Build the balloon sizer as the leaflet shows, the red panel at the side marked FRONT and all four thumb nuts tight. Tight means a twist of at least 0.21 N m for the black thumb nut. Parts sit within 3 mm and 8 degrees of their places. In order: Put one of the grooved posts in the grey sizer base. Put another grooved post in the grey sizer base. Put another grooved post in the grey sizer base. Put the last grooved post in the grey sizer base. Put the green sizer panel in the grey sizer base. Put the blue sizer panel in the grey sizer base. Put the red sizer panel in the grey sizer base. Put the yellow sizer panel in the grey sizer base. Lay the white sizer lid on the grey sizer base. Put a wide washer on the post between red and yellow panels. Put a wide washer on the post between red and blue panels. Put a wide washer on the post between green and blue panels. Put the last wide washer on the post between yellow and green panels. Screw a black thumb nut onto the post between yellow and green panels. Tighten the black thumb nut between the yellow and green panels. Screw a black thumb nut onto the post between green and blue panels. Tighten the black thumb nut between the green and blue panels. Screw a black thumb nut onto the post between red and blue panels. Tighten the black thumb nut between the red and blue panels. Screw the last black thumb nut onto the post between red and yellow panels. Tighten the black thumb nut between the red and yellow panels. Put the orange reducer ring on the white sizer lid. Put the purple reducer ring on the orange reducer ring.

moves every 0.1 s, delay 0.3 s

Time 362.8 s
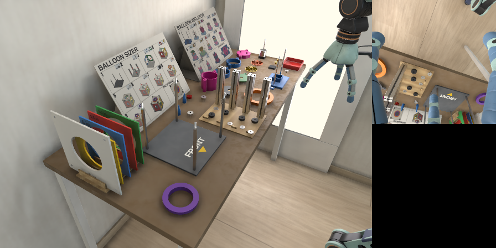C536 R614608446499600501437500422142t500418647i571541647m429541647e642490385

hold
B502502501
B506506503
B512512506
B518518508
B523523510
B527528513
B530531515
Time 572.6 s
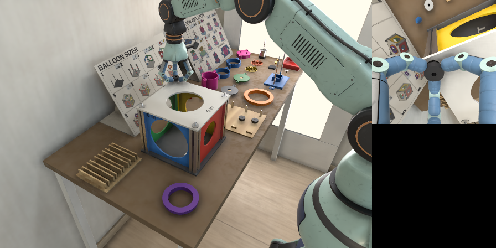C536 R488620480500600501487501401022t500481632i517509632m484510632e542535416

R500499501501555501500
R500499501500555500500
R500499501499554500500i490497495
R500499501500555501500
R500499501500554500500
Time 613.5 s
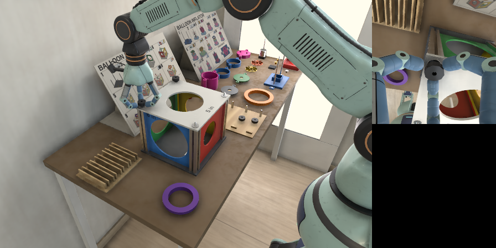C536 R461620437499600500567500574030t500476632i519511632m480510633e531527395

R500500500500445500500t500500501
R500500500500444500500
R500500500500443500500
R500500500500444500500
R500500500500444500500
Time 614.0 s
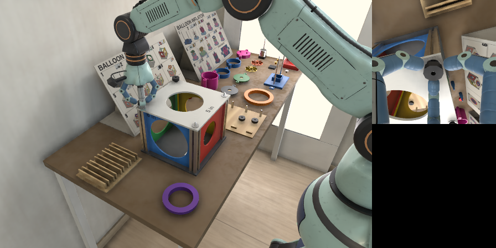C536 R461620437499600500455500590032t500476633i520512633m479511633e531527395

R500500500500444500500
R500500500500444500500
R500500500500443500500
R500500500500443500500
R500500500500443500500
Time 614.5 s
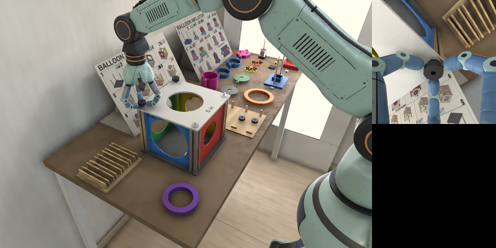C536 R461620437499600500401499514032t500476633i520512633m479511633e531527395

R500500500500444500500
R500500500500443500500
R500500500500444500500
R500500500500444500500
R500500500500443500500
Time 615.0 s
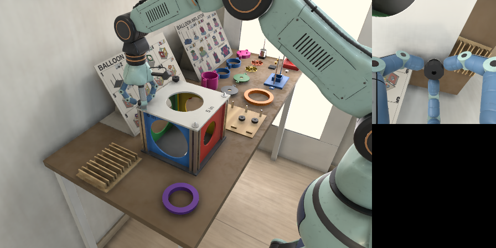C536 R461620437499600500451500413032t500476633i520512633m479511633e531527395

R500500500500444500500
R500500500500444500500
R500500500500448500500
R500500500500468500500
R500500500500489500500
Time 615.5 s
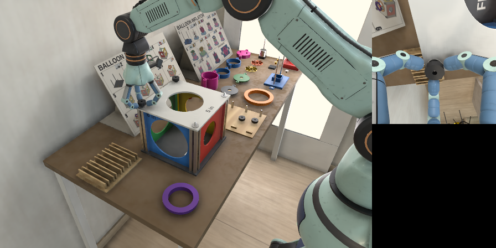C536 R461620437499600500544500410032t500476633i520512633m479511633e531527395

hold
hold
R500501500500502500500t500505500i496498500m505498500
R500501500500504500500
R501501500500510500500t500505500i496498500m505498500
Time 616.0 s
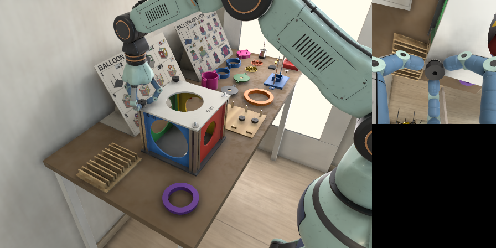C536 R461620437500600500575500434032t500476633i520512633m479511633e531527395

R501501500500517500500t500504500i499500500m501500500
R500500500500529500500t500500499i498499499m503498498
R500500500500541500500t500503497i494497496m506496496
R500501500500549500500t500505496i490495494m509494494
R500500500500553500500
